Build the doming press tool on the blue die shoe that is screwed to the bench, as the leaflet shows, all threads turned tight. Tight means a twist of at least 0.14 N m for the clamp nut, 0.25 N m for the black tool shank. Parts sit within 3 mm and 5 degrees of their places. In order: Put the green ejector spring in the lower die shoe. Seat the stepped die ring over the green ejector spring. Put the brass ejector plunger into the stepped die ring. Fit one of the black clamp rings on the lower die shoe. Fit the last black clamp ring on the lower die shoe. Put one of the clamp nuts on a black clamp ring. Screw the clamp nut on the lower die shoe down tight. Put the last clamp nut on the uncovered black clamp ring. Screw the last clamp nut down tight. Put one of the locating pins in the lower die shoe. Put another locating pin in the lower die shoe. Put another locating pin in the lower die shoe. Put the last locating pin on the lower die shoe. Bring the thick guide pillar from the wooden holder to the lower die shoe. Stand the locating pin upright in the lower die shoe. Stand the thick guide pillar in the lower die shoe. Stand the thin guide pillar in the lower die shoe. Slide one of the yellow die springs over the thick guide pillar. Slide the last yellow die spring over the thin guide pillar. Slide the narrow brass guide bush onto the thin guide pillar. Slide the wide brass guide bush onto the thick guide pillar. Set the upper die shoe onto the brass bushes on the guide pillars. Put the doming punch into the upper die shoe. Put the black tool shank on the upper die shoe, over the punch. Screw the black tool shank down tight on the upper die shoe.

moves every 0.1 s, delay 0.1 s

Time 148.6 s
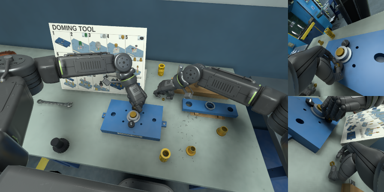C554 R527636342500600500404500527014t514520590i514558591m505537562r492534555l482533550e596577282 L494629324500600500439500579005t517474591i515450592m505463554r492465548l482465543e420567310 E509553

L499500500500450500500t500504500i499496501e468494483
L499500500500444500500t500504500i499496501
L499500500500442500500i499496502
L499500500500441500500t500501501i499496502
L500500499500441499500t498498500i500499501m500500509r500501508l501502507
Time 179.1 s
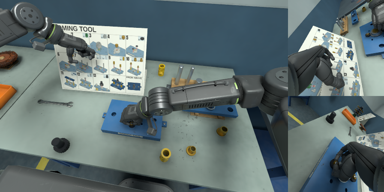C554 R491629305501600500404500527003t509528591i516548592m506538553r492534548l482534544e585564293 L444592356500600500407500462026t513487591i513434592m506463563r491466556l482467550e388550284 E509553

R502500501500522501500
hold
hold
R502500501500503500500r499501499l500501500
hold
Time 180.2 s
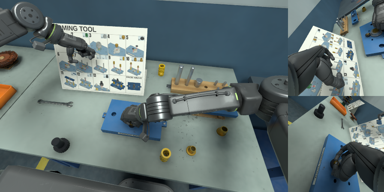C554 R491629305499600500412500548003t511527591i516548593m506538553r491536547l482535543e585570291 L444592356500600500407500462026t513487591i513434592m506463563r491466556l482467550e388550284 E509553

R502501500500479499500t498498500i499502500
R502501499500462499500t499497500i500502500
R501500499500449499500t500495500i499505500m500500501r500499501l500499501
R500499500501447501500t503498500i499505500m500499505r500498503l500500502
R499498501501460502500t504501500i499505500m500498506r500499505l500499503
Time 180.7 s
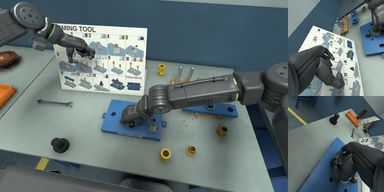C554 R491630305502600499400502509009t510523591i516552591m506538553r491535548l482535543e584562293 L444592356500600500407500462026t513487591i513434592m506463563r491466556l482467550e387550284 E509553

Rt504502500i499504500m500499506l501497503
R499498499i499502500m500500505r500500502l501498504
Ri499499500r500500502
R500499498500499500500i500498500l500500502
Rr500500502
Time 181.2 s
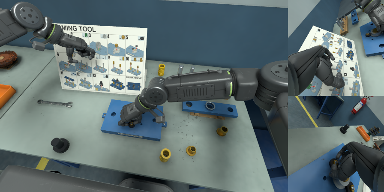C554 R490629305500600500402500482009t514524591i514555592m506536562r491534553l482533549e581562294 L444592356500600500407500462026t513487591i513434592m506463563r491466556l482467550e387550284 E509553

Rr500500502l500500501
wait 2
Rt501504499i501495500
hold
Rt501500500i500495500
Rt500498500i500495500
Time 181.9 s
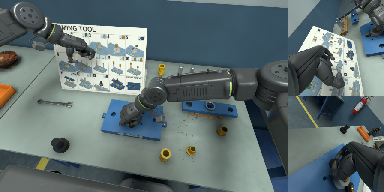C554 R490629305500600500402500481004t514526591i515550592m506536562r491534555l482533550e581562294 L444592356500600500407500462026t513487591i513434592m506463563r491466556l482467550e387550284 E509553

Ri501495500
Rt500504498i501496498
Rt501514493i502489492m500500498r500500498l501501498
Rt503522488i504483486m500500497
Rt503522486i504481484r500500498l501500498
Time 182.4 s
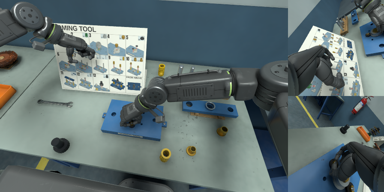C554 R490629305500600500402500481003t515526590i517547592m506536561r491534554l482533549e581562294 L444592356500600500407500462026t513487591i513434592m506463563r491466556l482467550e387550284 E509553

R501500499500501500500t503524485i503479483m500500497r500500498l500500498
R501500500500506500500r500500498
R501500500500514500500m500500497r500500498l500500498
R501500500500520500500r500500498
R501500500500524500500
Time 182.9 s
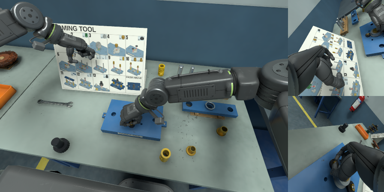C554 R490629305501600500401501490002t513527591i516548592m506536556r492534551l482533546e581561294 L444592356500600500407500462026t513487591i513434592m506463563r491466556l482467550e387550284 E509553

R502500500500525501500m500500498r500500498l500501498e501489500
R502500500500525501500
R502500500500525501500
R502500500500525500500t508523484m500501499r500501499l500501499
R502500501500526500500
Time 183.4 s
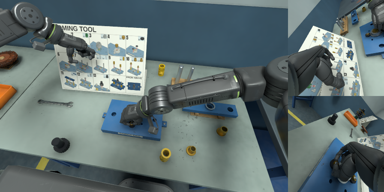C554 R491629305500600500403500523002t510527591i516548592m506537554r492534549l482534544e583558294 L444592356500600500407500462026t513487591i513434592m506463563r491466556l482467550e388550284 E509553

R502500501500526500500
R502500501500522501500
R502500501500515501500t510523484m500500499r500501499
hold
hold
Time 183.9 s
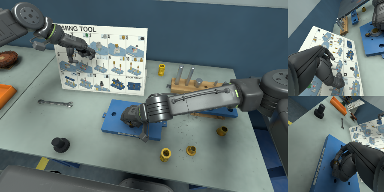C554 R491629305500600500413500549002t510528590i516548592m506537553r492535548l482535543e584566293 L444592356500600500407500462026t513487591i513434592m506463563r491466556l482467550e388550284 E509553

hold
hold
R503500502500499500500t507518489i502483487
R503500502500498500500t503507497i501494497
R502500502501497500500t500499500i500501500
R502501501500495500500t499498500
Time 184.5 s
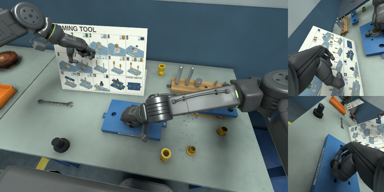C554 R491629305500600500413500549002t511528591i517548592m506537553r492536547l482535543e585567293 L444592356500600500407500462026t513487591i513434592m506463563r491466556l482467550e388550284 E509553

R502501500500484500500t499497500i499502500
R501501499500472499500t499497500i499502500e492469507
R501500499500463500500t500496500i499505500m500500502r500500501l500500501
R500499500501459500500t502499500i499506500m500500505r500499504l500500502
R500499501501458501500t503500500i498505500r500499503l500498504
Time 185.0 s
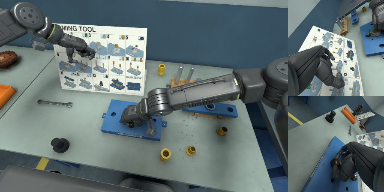C554 R491629304501600499402501521008t510523590i516552591m506537554r492535548l481535544e583559294 L444592356500600500407500462026t513487591i513434592m506463563r491466556l482467550e387550284 E509553

R499499501501459501500t503501500i498504500m500500505r500499505l500499503
R499499500500470502500t502501500m500500505l501498503
Rm500499504r500500504l501499502
R500498498500493501500i500498500r500500502l501499502
R501499498
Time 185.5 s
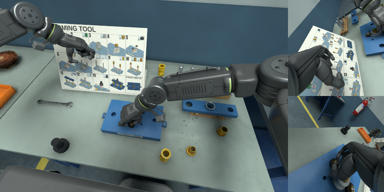C554 R490629305500600500402500478009t514525590i514556592m506537562r492534554l482533548e579558295 L444592356500600500407500462026t513487591i513434592m506463563r491466556l482467550e387550284 E509553

Rr500500501l500500501
Ri500499500
hold
Rt501504500i501495500
hold
Ri500495500
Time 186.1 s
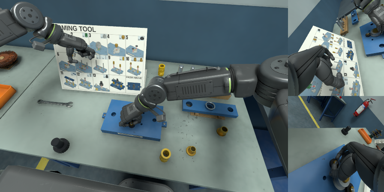C554 R491629305500600500403500477005t514526591i515552592m506536562r492534556l482533550e579559295 L444592356500600500407500462026t513487591i513434592m506463563r491466556l482467550e387550284 E509553

Rt500498500i500495500
Rt500502498i500496498
Rt501512493i502489492m500500498r500500498l500501499
Rt503521488i504483487m500500497l501500498
Rt503522486i504481485r500500497l501500498
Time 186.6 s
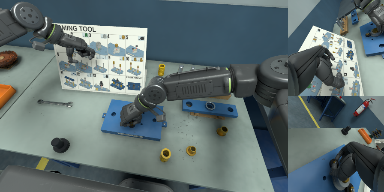C554 R491629305500600500403500477003t514527590i515548591m506536561r492534555l482533549e580559295 L444592356500600500407500462026t513487591i513434592m506463563r491466556l482467550e387550284 E509553

Rt503524485i505479485m500500497l501500498
R500500499500502500500i505479484r500500498l500500498
R500500499500506500500m500500497r500500498l500500498
R501500499500513500500r500500498l500500498
R501500499500520500500
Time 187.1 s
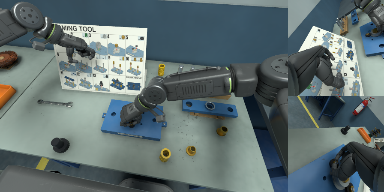C554 R490629305500600500402500480002t514527591i515548592m506536556r492534551l483533546e579558295 L444592356500600500407500462026t513487591i513434592m506463563r491466556l482467550e387550284 E509553

R501500499500523500500m500500498r500500498l500501498
R501501499500525500500
R502501499499525500500e499488500
R502501499499525500500t507523484m500501499r500501498l500501499
R502500500499525501500
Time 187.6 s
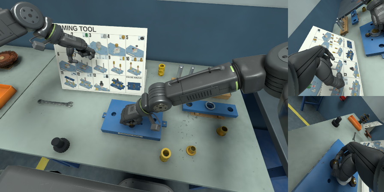C554 R491629305500600500401500512002t511528591i516548592m506536554r492534549l482534544e579550296 L444591356500600500407500462026t513487591i513434592m506463563r491466556l482467550e387550284 E509553

R502500500500525501500
R502500500500526501500
R502500501501522500500m500501499r499501499
R502500501500515500500
hold
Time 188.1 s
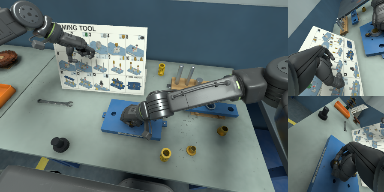C554 R491628305500600500410500543003t510528591i516548592m506538553r492535547l482535543e583558294 L444591356500600500407500462026t513487591i513434592m506463563r491466556l482467550e388550284 E509553

hold
hold
hold
R502500501501499500500t508519489i503483488
R502500501501498500500t503507497i501494497
R502500501500497500500t500499500i500501500
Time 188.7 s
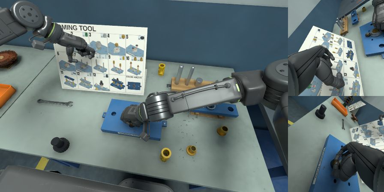C554 R491628305500600500411500546003t510528591i516548592m506538552r491536547l482535543e583560294 L444591356500600500407500462026t513487591i513434592m506463563r491466556l482467550e388550284 E509553

R502500501500494500500t500498500e499491501
R502501500500482499500t499497500i499502500
R502501499500468499500t499497500i499503500e485464506 Le501498501
R501500499500458500500t500496500i500504500e485471505 Le501500502
R500498501501456501500i500504500e494501502
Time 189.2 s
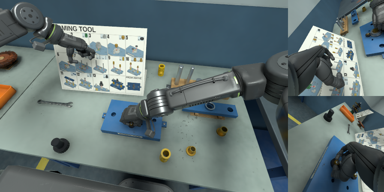C554 R491630304501600499403501524007t510525591i515551591m506538552r491536547l482535543e581555295 L444592356500600500407500462026t513487591i513434592m506463563r491466556l482467550e387550284 E509553

R499498501501466502500t500499500i500504501
R499498499500479502500
Rt502501500m500499504r500498502l500498502
Rt503501500i499499500m500498506r500499505l500498505
Rt503502500m500498506r500499504l500499503
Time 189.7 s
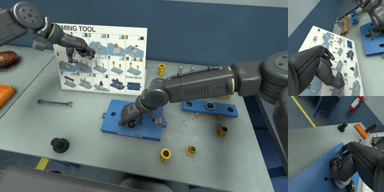C554 R490629305500600500401500488011t511523591i515555592m506537555r491534548l482533544e580556295 L444591356500600500407500462026t513487591i513434592m506463563r491466556l482467550e387550284 E509553

Rm500500505l500500502
Rt502504500i501495500m500500504r500500505l501500504
Rt501504500i500494500r500500504
Ri501494500
Rt500498499i500494499
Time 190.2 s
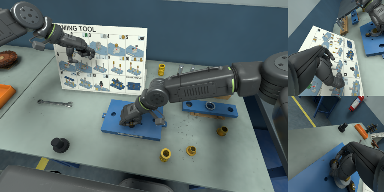C554 R491629305500600500401500488004t514526591i515550592m506536562r491534555l482533550e580556295 L444591356500600500407500462026t513487591i513434592m506463563r491466556l482467550e387550284 E509553

Rt501504497i501493496l500500499
Rt502514492i503486490m500500498r500500498l500500498
Rt503522487i505481484m500500497
Rt503522486r500500498l501500498
Rt503524485i505478482m500500497r500500498l501501498
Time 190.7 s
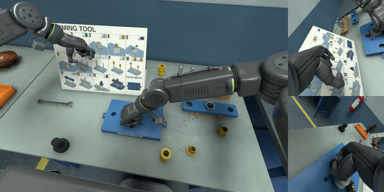C554 R491629305500600500401500488003t514527590i516548592m506536560r491534554l482533548e580556295 L444592356500600500407500462026t513487591i513434592m506463563r491466556l482467550e387550284 E509553

R501500499500501500500r500500498
R501500499500505500500m500500497r500500498l500500498
R501500499500512500500r500500498l500500498e497487501
R501501499500518500500
R501501499500523500500m500500498r500500498l500500498
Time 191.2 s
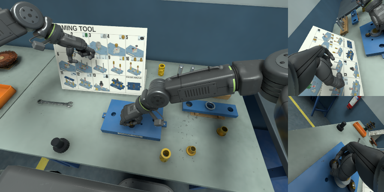C554 R490628305500600500400500495002t514527591i516548593m506536556r492534550l482533545e580554295 L444591356500600500407500462026t513487591i513434592m506463563r491466556l482467550e387550284 E509553

R502501499500524500500
R502500499500525500500
R502500500500525500500t506523485m500501499r500501498l500501499
R502500500500526501500
R502500500500526501500e507527496
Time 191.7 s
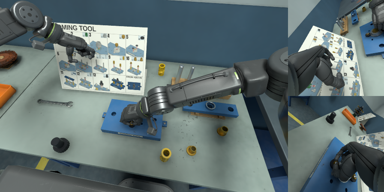C554 R491628305501600500404501528002t510528591i516548593m506537554r492534548l482534543e581553295 L444591356500600500407500462026t513487591i513434592m506463563r491466556l482467550e388550284 E509553

R502500500500526501500
R502500501500523500500
R502500501500516500500t510523484m500501499r500501499l500501500
hold
hold
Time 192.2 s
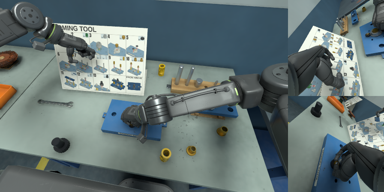C554 R491629305500600499416500555002t509528590i516548593m506538553r492535547l482535543e583563294 L444592356500600500407500462026t513487591i513434592m506463563r491466556l482467550e388550284 E509553

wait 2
R503499501t507515492i502485490
R503497501t501503499i500497499
R503492501t500499500i500501500
R503485501t499498500i500502500
R502477501t499497500i500502499
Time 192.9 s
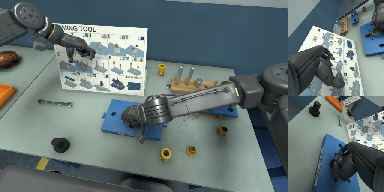C554 R491628305500600499417500556003t510528591i516549594m506538553r492536547l481535543e583563293 L444592356500600500407500462026t513487591i513434592m506463563r491466556l482467550e388550284 E509553

R501473499t500496500i499504499m500499502r500499501l500499501
R500478499t502492500i498509499m500499505r500498503l500500502
Rt504495500r500499505l500499503e499488501
R501495499i499504499m500500505
Rt503500500m499500505r500500502l501498504
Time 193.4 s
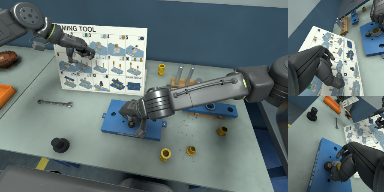C554 R491620305500600500417500556014t512520591i514558592m506537557r492534551l481534546e584557294 L444592356500600500407500462026t513487591i513434592m506463563r491466556l482467550e387550284 E509553

Rr500500502l501499503
Rl501499502
Rt500500501i500501502m500500502
Rt501495507i500507509m500500511
Rt500484513i501519513m499509528r500500501l500500501
Rt501474511i502523510m499535539r500500502
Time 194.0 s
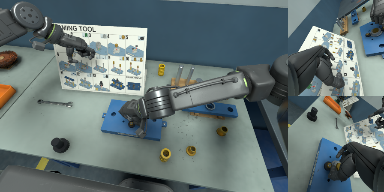C554 R491620305500600499417500556016t514519593i514561595m505536565r492534553l482533549e583556294 L444592356500600500407500462026t513487591i513434592m506463563r491466556l482467550e387550284 E509553

Rt499476505i506521503m500546531
Rt498485500m501541513
Ri503505499m502523501
hold
Rt500499500
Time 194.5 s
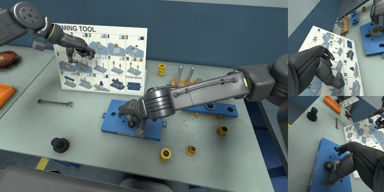C554 R491620305500600499417500556081t513491604i520588604m505586606r492534555l482533550e583556294 L444592356500600500407500462026t513487591i513434592m506463563r491466556l482467550e387550284 E509553

Rm500501500
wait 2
R509492503501501500500t500505501i500491501m500494500
R520487507501502500500t500511501i500486501m500488500
R537486515501503500500t500512501i500486501m500488500
R550491520500504500500t500512500i500488500m500488500
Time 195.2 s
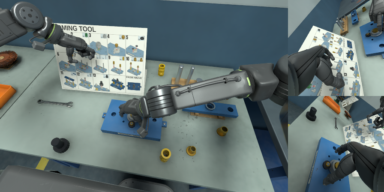C554 R493618306500600500418500557074t513495604i520580605m505584605r492534555l482533550e586555293 L444592356500600500407500462026t513487591i513434592m506463563r491466556l482467550e387550284 E509553

R559495525500504500500t500511500i500489500m500488500
R563498526500504500500t500512500i500489500m500488500e547486469
R565498527500504500500t500512500i500495500m500488500e542484468
R565499527500504500500t500510500i500495500m500495500
R565498528500505500500t500503500i500496500m500495500
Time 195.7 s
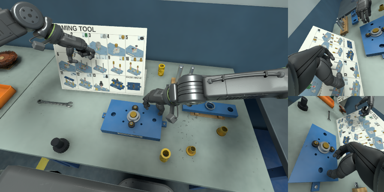C554 R515616315500600500421500561037t513514605i520563606m505564605r492534555l482533550e603550282 L444592356500600500407500462026t513487591i513434592m506463563r491466556l482467550e387550284 E509553

R565499527500505500500i500499500m500499500
R565499528500505499500t501509498i500495499m500494499
R565499528500504499500t500502500i500499500m500499500
R565499528500504499500t500507498i500496499m500496499
R565499527500504500500t499497500i500501500m500501500
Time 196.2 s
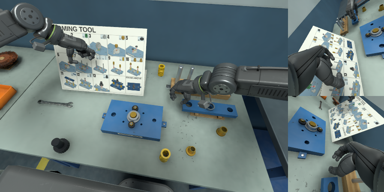C554 R541616326500600500425500566023t513522604i520558605m505558605r492534555l482533550e615547269 L444592356500600500407500462026t513487591i513434592m506463563r491466556l482467550e387550284 E509553

R565498527500504500500
R565499527500504500500t500496501
R565499528501504499500
R565499527501504499500
R564499527501504499500e501509497
